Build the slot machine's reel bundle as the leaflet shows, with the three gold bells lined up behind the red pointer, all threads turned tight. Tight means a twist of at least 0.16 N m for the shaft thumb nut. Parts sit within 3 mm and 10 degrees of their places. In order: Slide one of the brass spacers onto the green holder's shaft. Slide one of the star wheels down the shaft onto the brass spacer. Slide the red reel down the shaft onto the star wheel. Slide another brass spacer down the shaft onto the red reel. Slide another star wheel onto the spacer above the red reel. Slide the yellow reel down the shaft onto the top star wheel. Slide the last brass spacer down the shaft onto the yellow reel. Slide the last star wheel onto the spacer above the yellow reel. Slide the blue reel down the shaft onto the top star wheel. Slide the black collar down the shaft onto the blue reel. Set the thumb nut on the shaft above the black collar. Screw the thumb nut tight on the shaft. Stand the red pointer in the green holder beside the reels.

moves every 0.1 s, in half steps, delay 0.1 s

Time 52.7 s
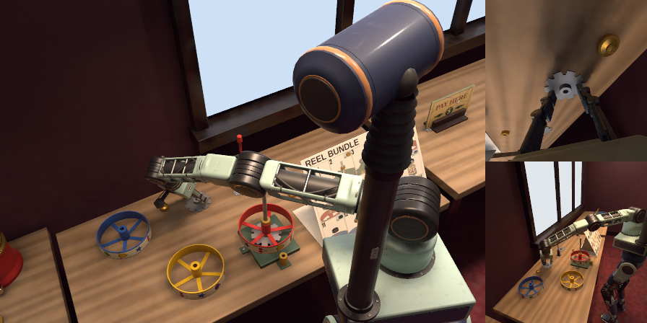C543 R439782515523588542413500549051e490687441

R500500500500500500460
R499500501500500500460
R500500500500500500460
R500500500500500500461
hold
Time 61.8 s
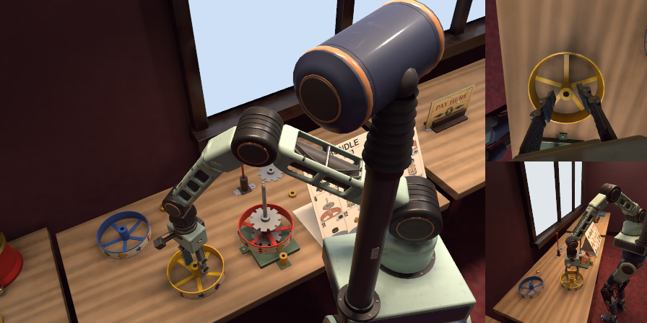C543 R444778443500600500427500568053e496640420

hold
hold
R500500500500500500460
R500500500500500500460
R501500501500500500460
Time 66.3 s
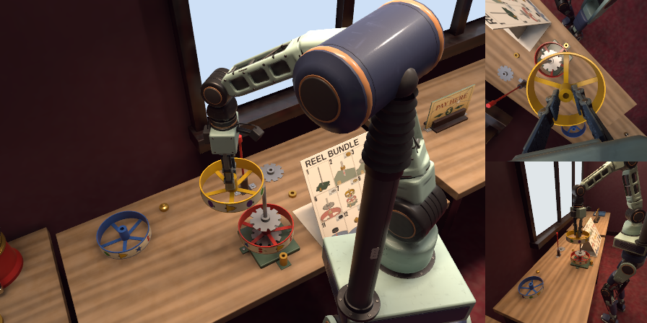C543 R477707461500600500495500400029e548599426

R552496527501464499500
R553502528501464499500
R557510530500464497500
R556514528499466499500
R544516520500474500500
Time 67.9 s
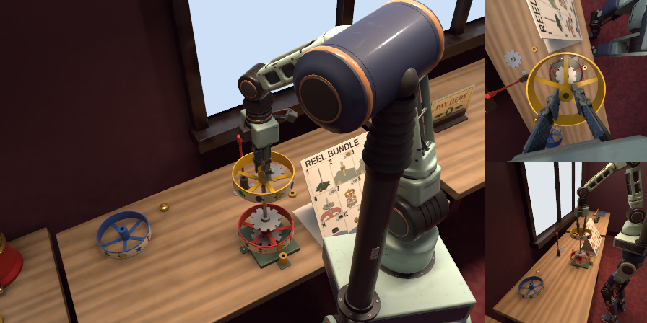C543 R497712471500600500541500409029e557597425

R500526500
R500530500
R500538500
R500548500
R500562500
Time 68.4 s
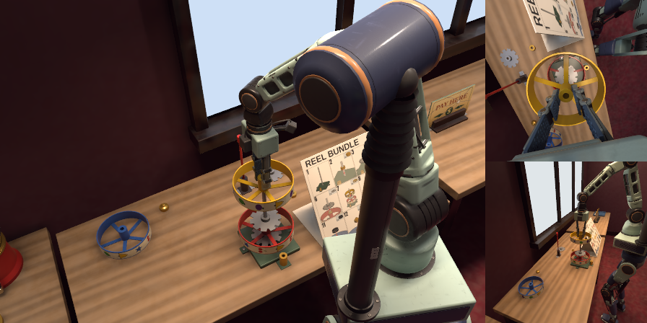C543 R497721471500600501541501409030e554599429

R500574500
R500578500
R500574500
R501564499
R500548500
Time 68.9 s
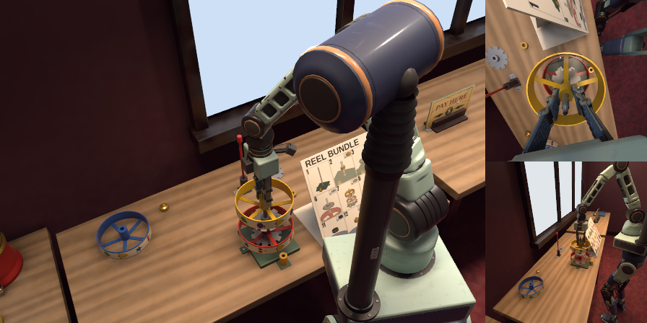C543 R497741471500600500541500409030e545605439

R500534500
R501524499
R500512500
hold
hold
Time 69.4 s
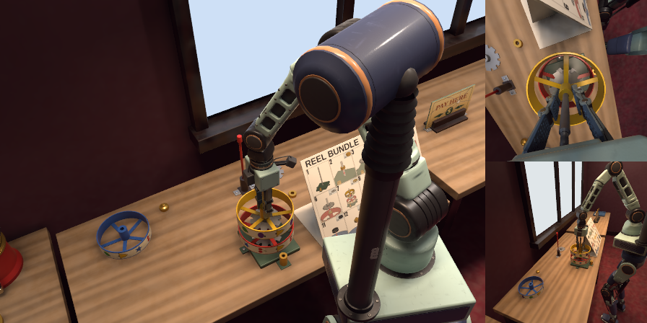C543 R497750471500600501541501409030e541609444

R500502500500500500515
hold
hold
hold
hold
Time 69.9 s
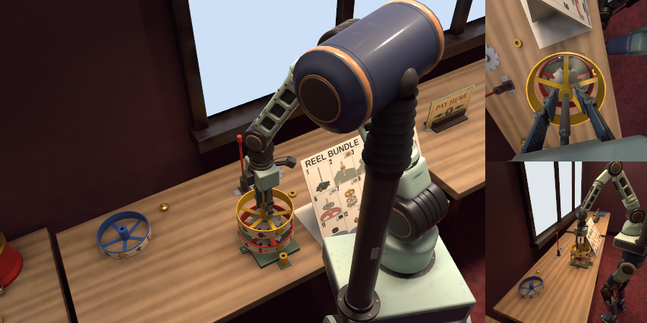C543 R497750471500600501541500409045e541609444

hold
R500486500500500500514
R500466500
R507450501499498501500
R516446507499494501500
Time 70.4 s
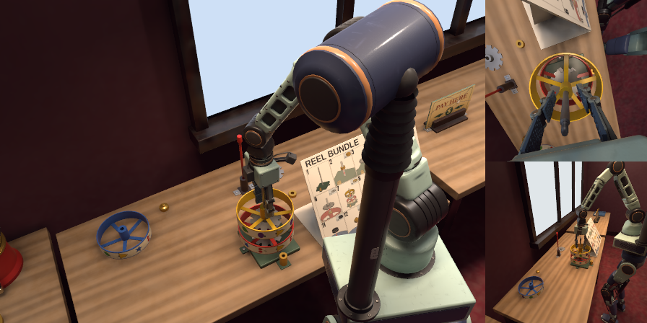C543 R497745471500600501541501409058e543607442

R529438519497488503500
R540426530497482506500
R545420543496478507500
R542420551496476504500
R533424561496472502500
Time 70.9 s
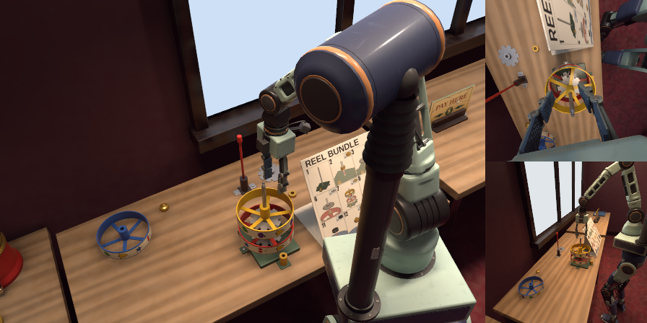C543 R507726478495600498554501416059e557600435

R524428570496470502500
R516440582499468501500e502508521
R509456589501466499500e493516540
R500482591504464496500
R497510591504464496500
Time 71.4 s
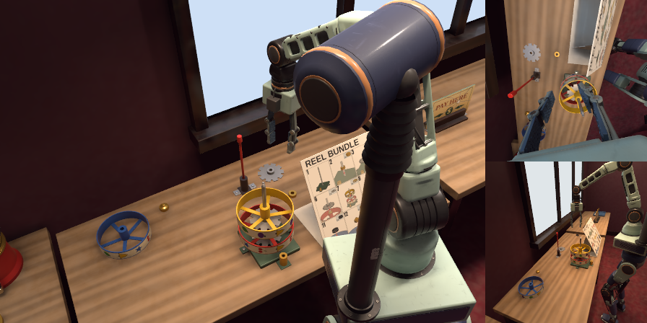C543 R512709500496600495577500436059e562600438

R496536582501464499500
R498556569499464501500
R500568555494466503500
R504574542489468506500
R507576534485470507500
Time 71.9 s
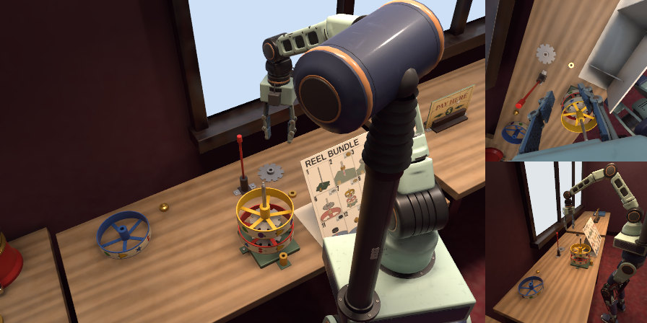C543 R511722519498600490594499466059e559612459

R508574527480472506500
R509576520479474505500
R512580517477474503500
R516586512477474503500
R517592508477476503500
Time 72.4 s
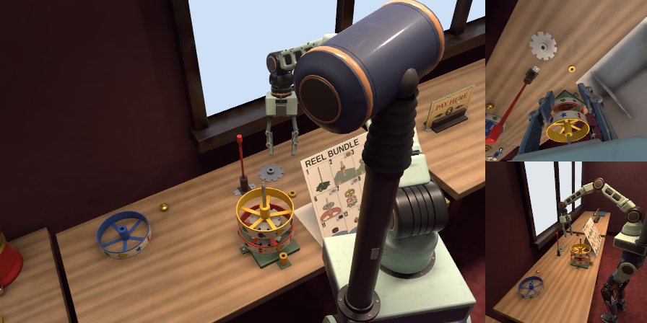C543 R514744525498595469600499492059e559634480

R520598502479476499500
R521600498482478499500
R518590492487482499500
R515566490493486499500
R507540490499490499500
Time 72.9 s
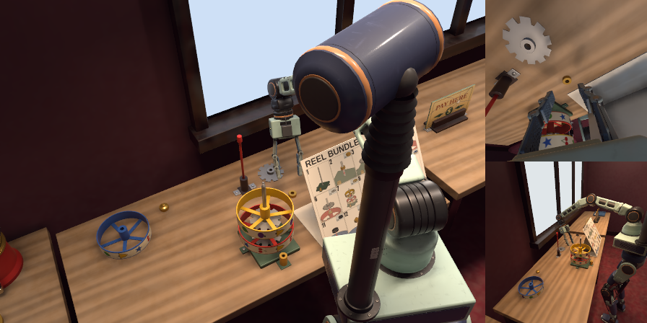C543 R520769525506588453599500513059e555663491

R503522494500496500500
R501508499
hold
hold
hold
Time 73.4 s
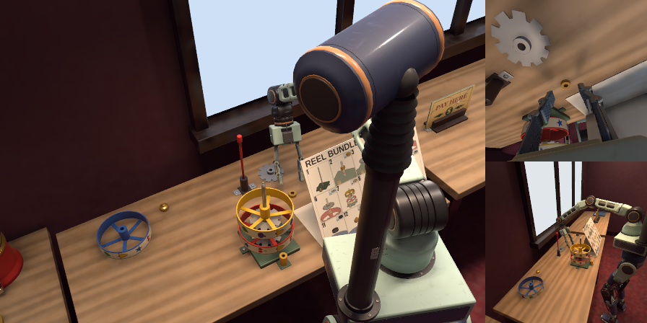C543 R521773524508588453599500516059e554667492

R501512493
R502524483
R504532479
R502534480500500500492
R502532483
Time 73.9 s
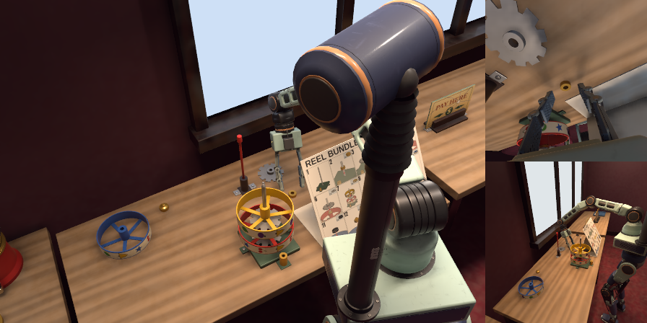C543 R521779520508588453599500516059e555667492

R502526486
hold
R501504499
hold
R500500500500500500460
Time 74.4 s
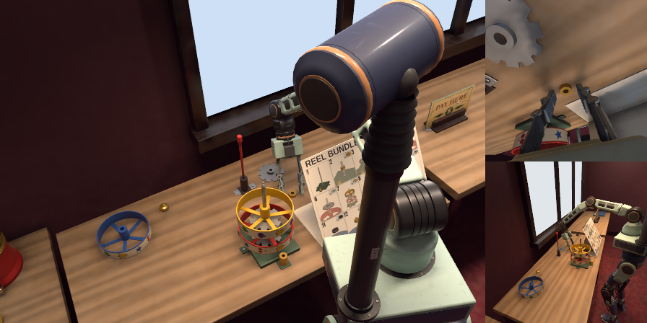C543 R521783518508588452599500516051e555669493

R500500500500500500460
R500500500500500500460
R500500500500500500460
hold
hold
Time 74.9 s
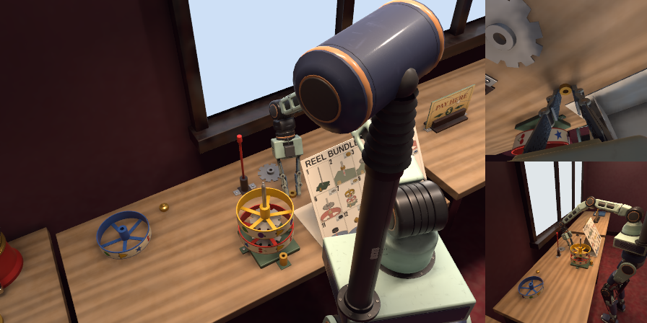C543 R521783518508588452599500516027e555669493

R499488501
R497470500500498500500
R490448493500496500500
R477428481500494500500
R465414473500492500500e481432476
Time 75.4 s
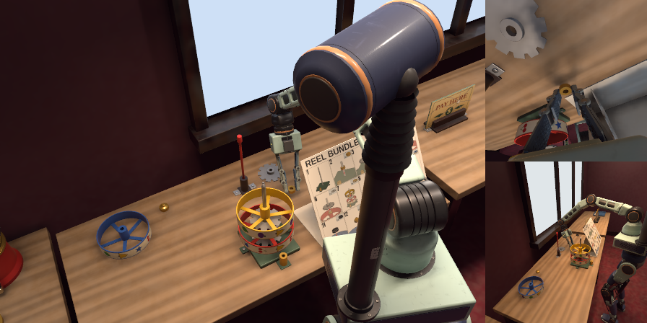C543 R520775517508588453598500517027e555664492

R457408467499490499500
R455408466499490499500
R457406464499488499500
R457408462499486501500
R455408457499484501500
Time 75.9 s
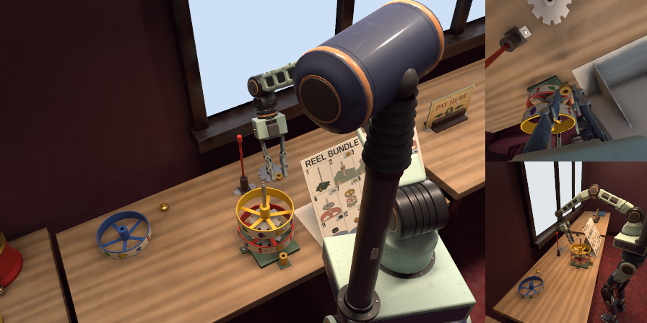C543 R508750508514588455596499528027e550645484

R461412452499484499500
R463414446499486499500
R470418436499486499500
R477424426497488500500
R484434418497490500500
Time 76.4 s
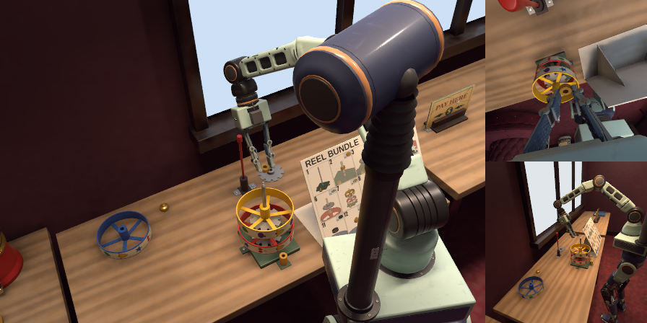C543 R498726492520588457591499541027e547630473

R492444415499492499500
R497460425499494499500
R499480443
R501496467
R500500486
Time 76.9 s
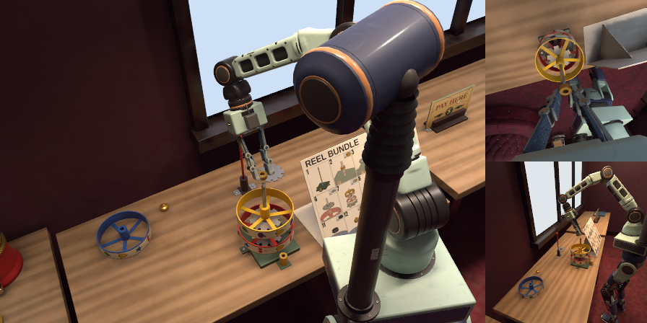C543 R496715473523588458589499546027e549617461

R498500496
R500500497
hold
hold
hold
R501510501501500501500
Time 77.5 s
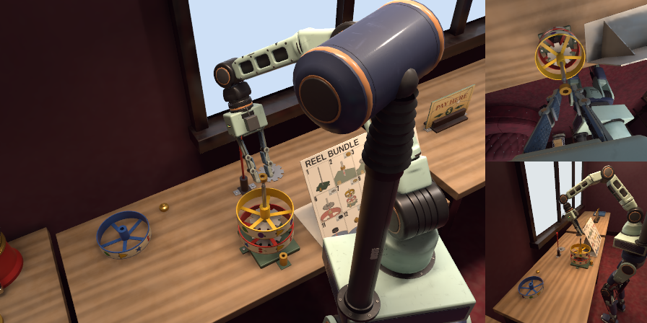C543 R496715472523588457589499546027e549617461

R503520500
R503528500
R500530500
R500534500
R500538500
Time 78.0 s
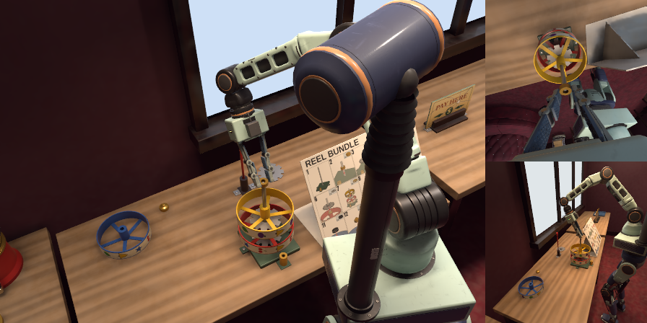C543 R497721472522588458589500546027e549618462

R500554500
R499568501e484526520
R499568501e482526519
R500558500
R500542500
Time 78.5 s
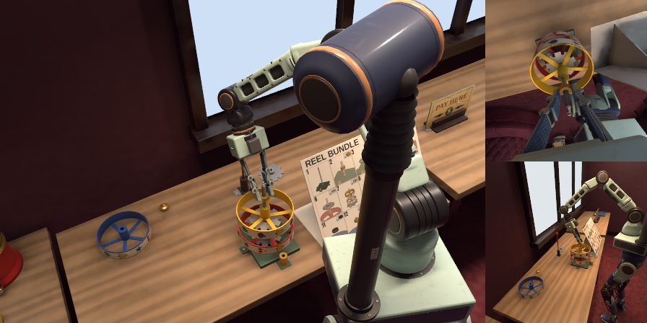C543 R497736472522588457589500546027e545625467

R500528500
R500514500
hold
hold
R500500500500500500515
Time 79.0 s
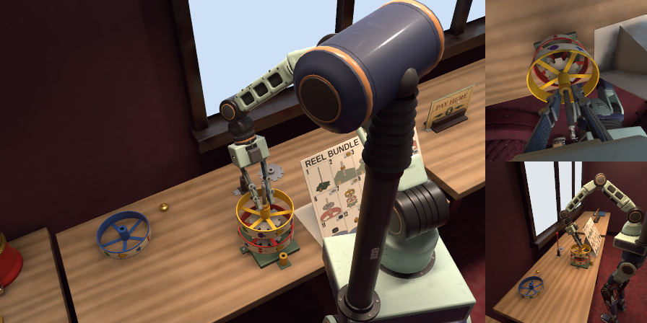C543 R497743472522588458589500546027e543628470

hold
hold
hold
R497490506500500500516
R495474514
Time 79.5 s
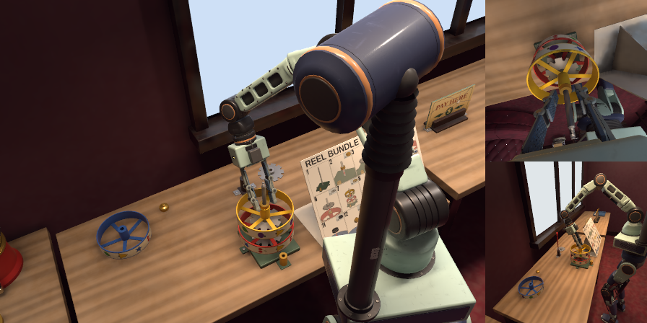C543 R497743472522588458589500546042e543628470

R492462531501504501500
R493462554504512504500
R499464576507518504500
R507468592510522504500
R510474597513526504500
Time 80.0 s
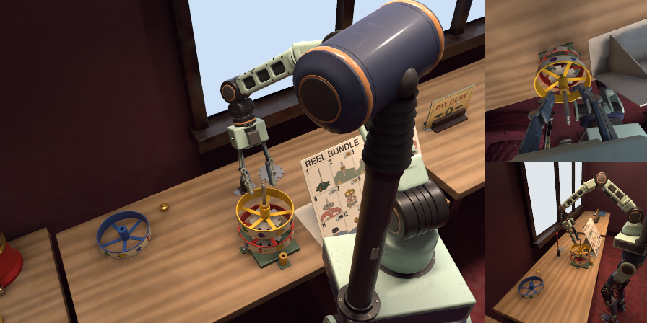C543 R495734483517590459592500539058e547626470

R515482597516530504500
R519490593517530505500
R521498589517532502500
R521506583517532502500
R522516579516532501500
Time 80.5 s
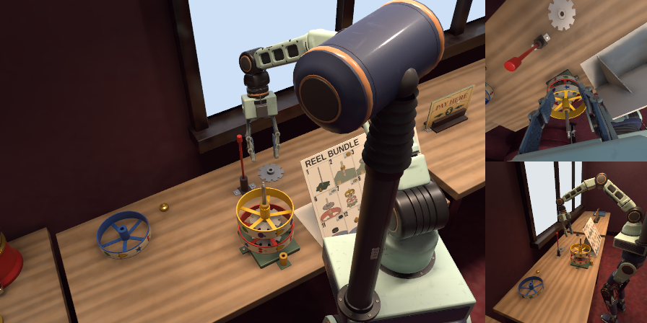C543 R500729510503595470599500511058e552627473

R522524576517534500500
R520536572516534498500
R517548566516532498500
R514560563516532498500
R510572559514532497500e478534518
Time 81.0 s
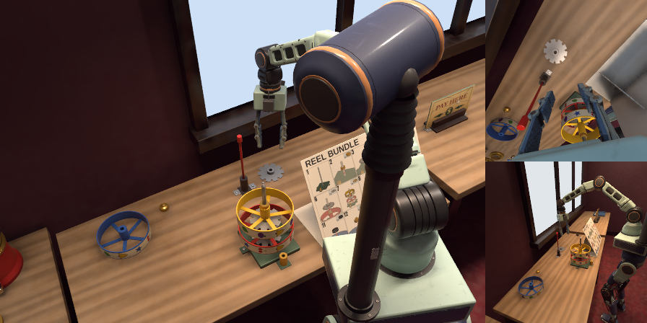C543 R506738530497599483598500480058e554631477

R504586554514532494500e471544519
R498594545514530494500e469550521
R492596537513526495500
R489586526511520497500
R489568514508514497500
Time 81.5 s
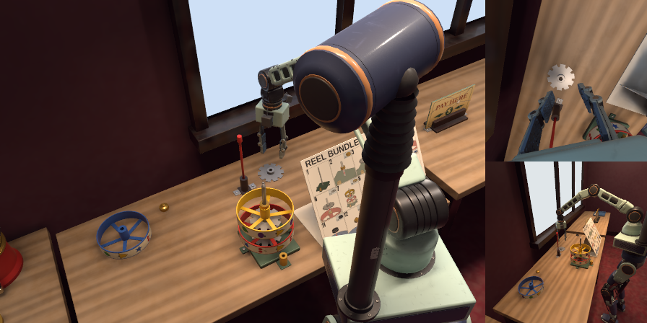C543 R507761544498600496588500452058e547645483

R493542507506510497500
R497522503
hold
R500502500
hold
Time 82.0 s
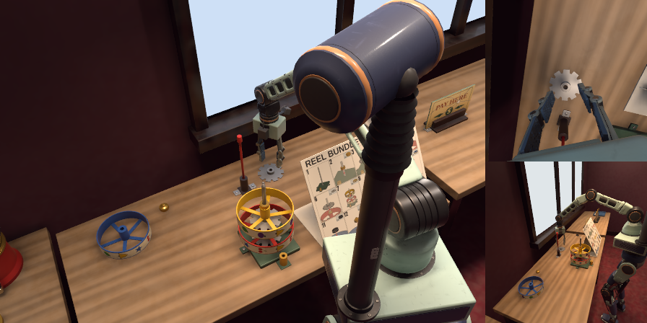C543 R505772546500600500584500446058e543652484

hold
R499514499
R497530497
R497540497
R497540500500502500492
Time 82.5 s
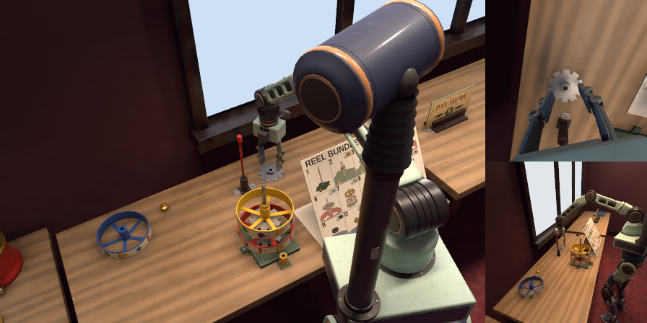C543 R505776546500600500584500446058e542654485

R497536500
R499528499
R500514500
hold
R500500500
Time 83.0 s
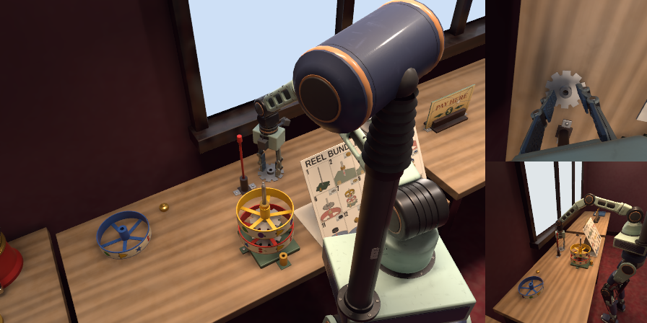C543 R504783546500600500584500445050e541660487

R500500500500500500460
R500500500500500500460
R500500500500500500460
R500500500500500500460
hold
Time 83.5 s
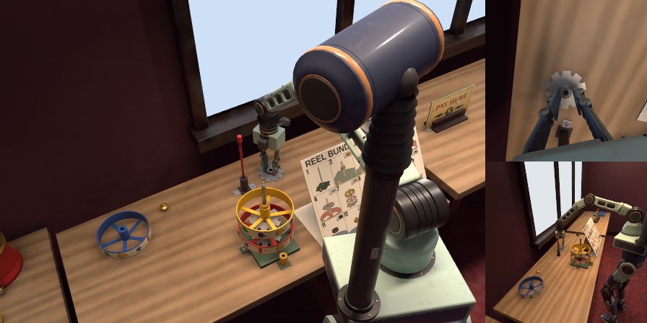C543 R504783546500600500584500445028e541660487

hold
R500496500
R501480499
R500458494500502500500
R501434479500510500500
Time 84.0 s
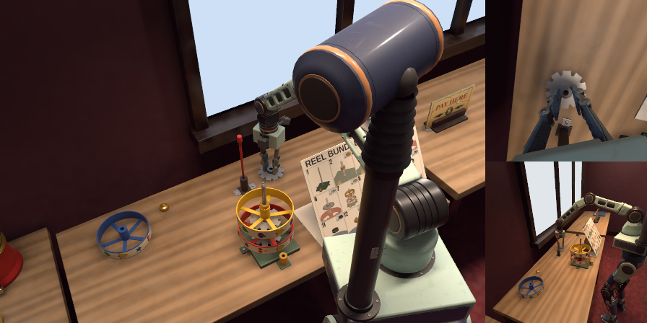C543 R505781545500600500583500445028e541659486

R500418462500518500500
R499408449500522500500
R497404445499526499500
R493406444499530499500
R490408441499534499500e496424438
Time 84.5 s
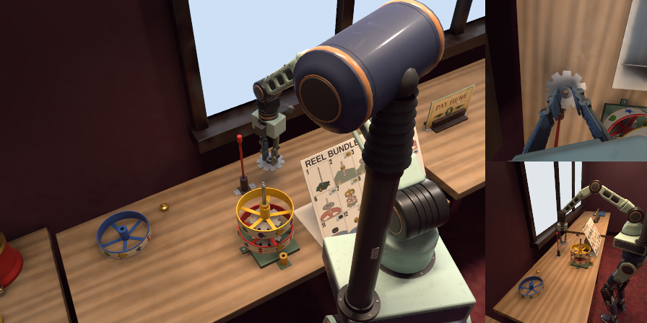C543 R504757534500600501571501430028e543637476

R487412441497536500500e494432436
R487418444497538500500
R487424444499538499500
R484428441499538499500
R481430438499538499500
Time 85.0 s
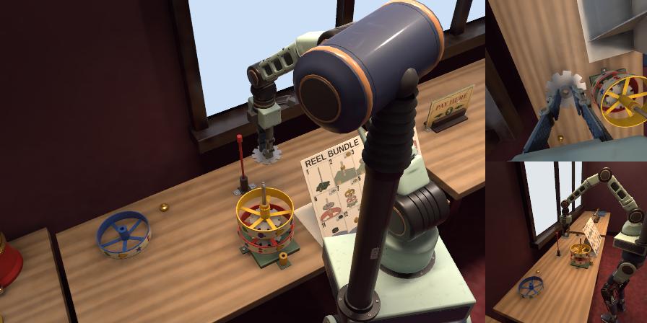C543 R500735518500600501542501409028e543618459

R481434435497536500500
R484438424497536500500
R486442415499536499500
R489450407499534499500
R490460400500532500500
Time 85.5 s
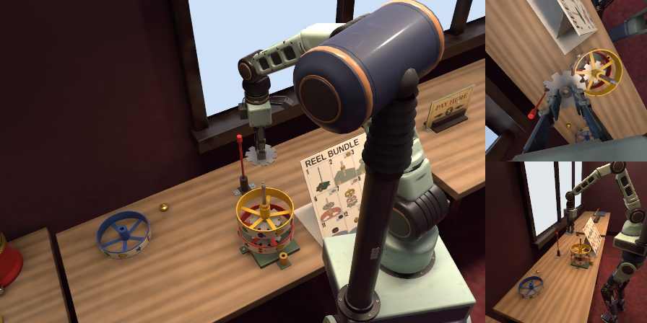C543 R496717497500600500508500400028e546605441

R499476397500528500500
R506488401497522500500
R509502423497516500500
R509510453499512499500
R504510476
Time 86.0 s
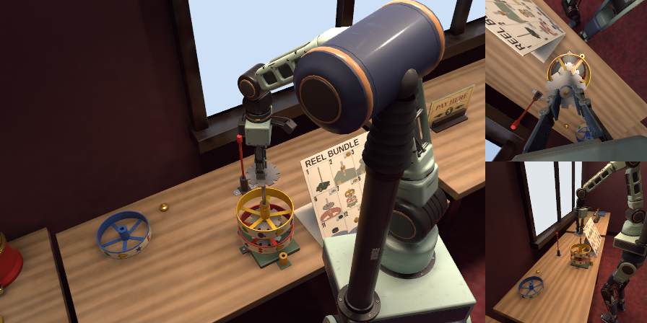C543 R497714473500600501486501401028e553598424

R503506489497502500500
R501502496
hold
hold
R497508503
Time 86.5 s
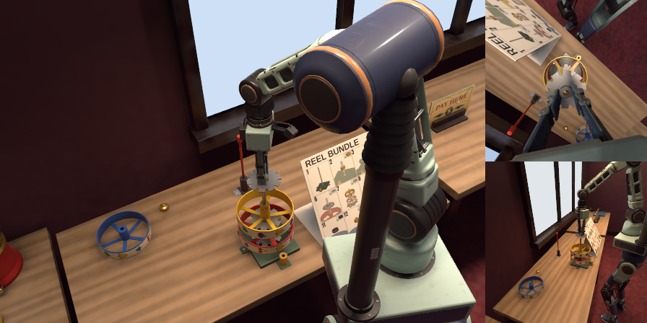C543 R497715470500600500484500401028e554597423

R496518504501502499500
R496526504
R499528501501500501500
R503528500
R503532500
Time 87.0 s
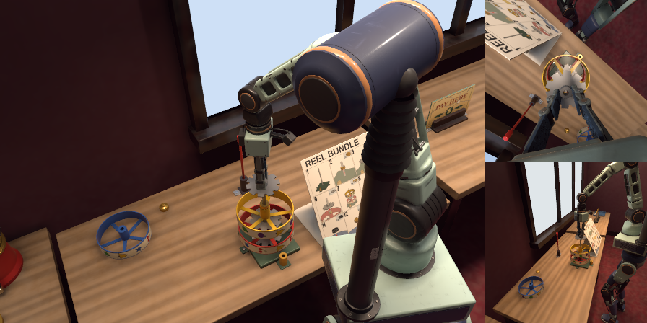C543 R497721471500600500484500401028e551598425

R499546501
R500558500
R500558500
R500548500
R501538499
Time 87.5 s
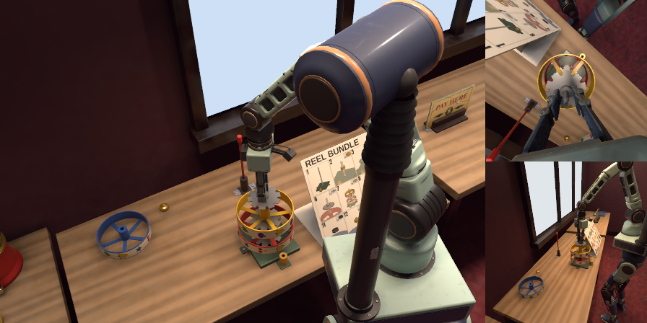C543 R497735471500600500484500401028e545602431

R500526500
R500512500
hold
hold
R500500500
R500500500500500500515
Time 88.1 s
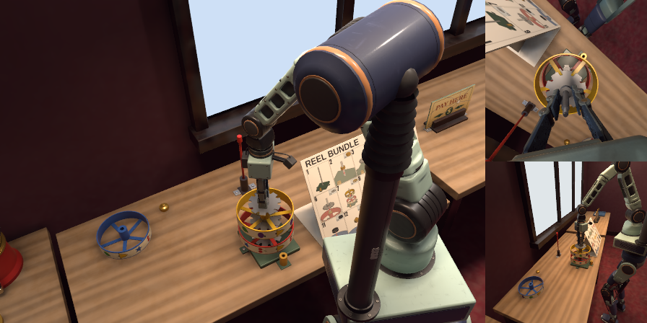C543 R497740471500600501484500401028e542604434

hold
hold
hold
R500498500500500500518
R500482500
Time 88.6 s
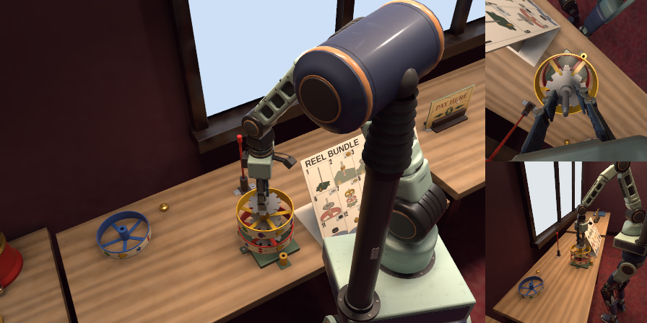C543 R497740471500600501484500401043e542604434

R494466500
R473470505500500503500
R445484509500498506500
R417496515500496508500
R399504517502494513500e455524518
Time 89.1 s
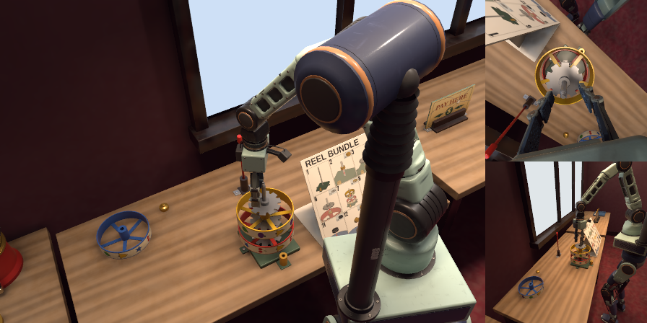C543 R491734472497600501484500401061e543603433

R392510518503494514500
R390514517502492516500
R392518518502492518500
R393522520502492518500
R393524517501490520500
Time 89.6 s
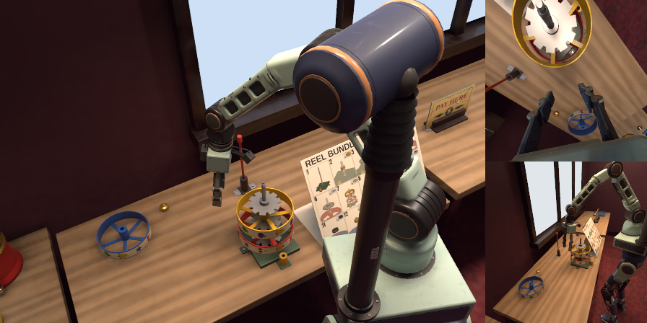C543 R462737477485599501491500400061e530612440

R393528517502490521500
R394532518502490524500
R397536515501490525500
R397538515501492528500
R399542514501492528500
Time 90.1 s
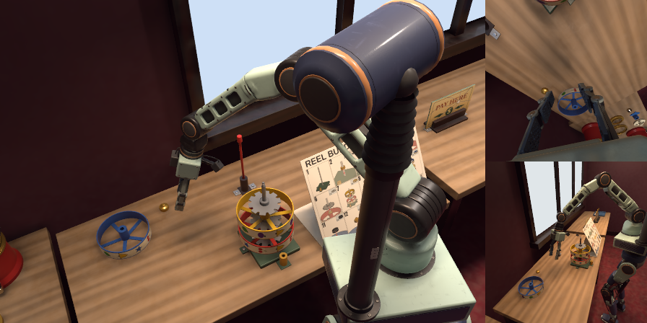C543 R432745481467594499500500400061e519627451

R400548510499492527500
R401552508499492527500
R402556504499494524500
R409558500501496520500
R431548495500496514500
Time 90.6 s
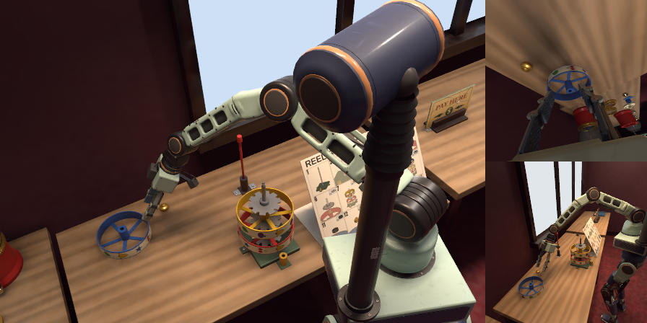C543 R405759484447585495508499400061e511651462

R455538493500498511500
R473522496
R487512499500500503500
hold
R499502499
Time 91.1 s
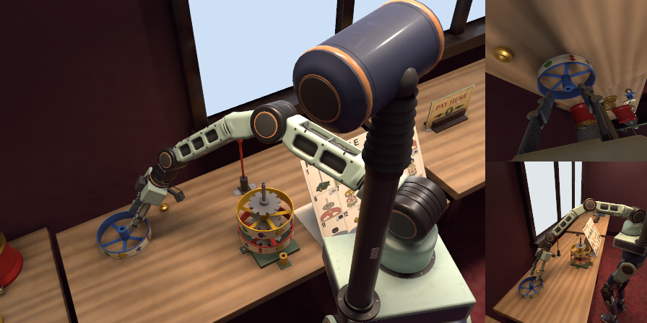C543 R393767483441580494510500400061e506665462

hold
hold
R496508499
R489516497500498503500
R480528495
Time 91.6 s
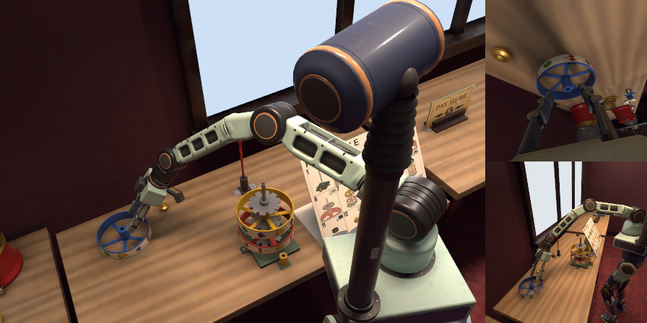C543 R393768482440580494510500400061e505666462

R474534495
R473532494
R480526498501500501492
R484520499
R487518499
